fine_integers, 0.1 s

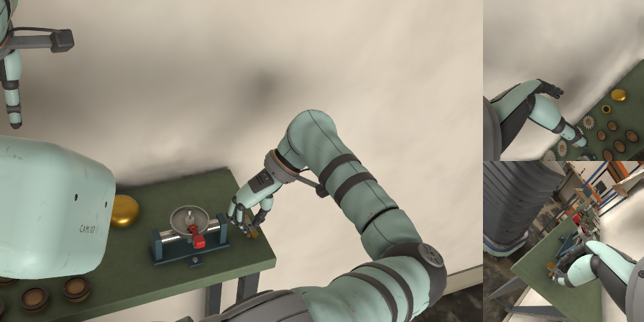R 432 -385 890, 0 0 -100, -1 100 0, 7, tips 12 28 105, 18 48 105, 3 49 105. L 437 -49 1233, 0 0 -100, -100 0 0, 81, tips 13 10 103, 18 -89 104, 3 -90 105. Camera -179 -91 1668, 67 -29 -68, -34 -94 7
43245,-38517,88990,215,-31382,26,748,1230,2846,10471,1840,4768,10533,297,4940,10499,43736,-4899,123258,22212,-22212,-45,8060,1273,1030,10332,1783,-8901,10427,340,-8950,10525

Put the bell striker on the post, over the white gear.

43249,-38003,91897,-2930,-31231,4,0,1364,4185,10058,1741,3861,10175,325,4489,10312,43726,-4936,123258,22209,-22213,-18,8060,1273,1030,10332,1783,-8901,10427,340,-8950,10525
